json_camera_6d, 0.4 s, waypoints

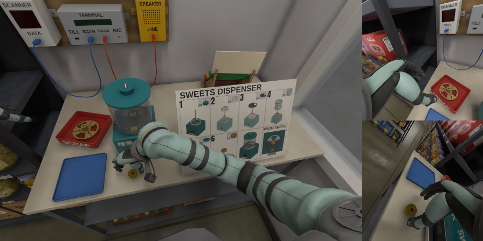R -165 161 529, -4 66 75, -99 -13 7, 56, tips 12 4 104, 18 73 105, 4 74 105. L -381 -14 376, 22 17 96, 90 35 -27, 46, tips 13 -10 105, 18 -68 105, 3 -69 105. Base. Head -19 42. Camera 568, 4 -66 -75
{"right": {"position": [-0.165, 0.161, 0.529], "rotation": [-0.140, 0.740, -0.658, -0.989, -0.129, 0.066], "gripper": 0.056, "thumb": [0.012, 0.004, 0.104], "index": [0.018, 0.073, 0.105], "middle": [0.004, 0.074, 0.105]}, "left": {"position": [-0.381, -0.014, 0.376], "rotation": [0.377, -0.923, 0.072, 0.899, 0.346, -0.267], "gripper": 0.046, "thumb": [0.013, -0.010, 0.105], "index": [0.018, -0.068, 0.105], "middle": [0.003, -0.069, 0.105]}, "base": [0.000, 0.000, 0.000], "head": [-0.332, 0.733]}

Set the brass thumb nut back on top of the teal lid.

{"right": {"position": [-0.168, 0.176, 0.553], "rotation": [-0.141, 0.739, -0.659, -0.989, -0.134, 0.061], "gripper": 0.046, "thumb": [0.013, 0.011, 0.104], "index": [0.018, 0.066, 0.105], "middle": [0.004, 0.067, 0.105]}, "left": {"position": [-0.381, -0.014, 0.376], "rotation": [0.377, -0.923, 0.072, 0.899, 0.346, -0.267], "gripper": 0.046, "thumb": [0.013, -0.010, 0.105], "index": [0.018, -0.068, 0.105], "middle": [0.003, -0.069, 0.105]}, "base": [0.000, 0.000, 0.000], "head": [-0.329, 0.733]}
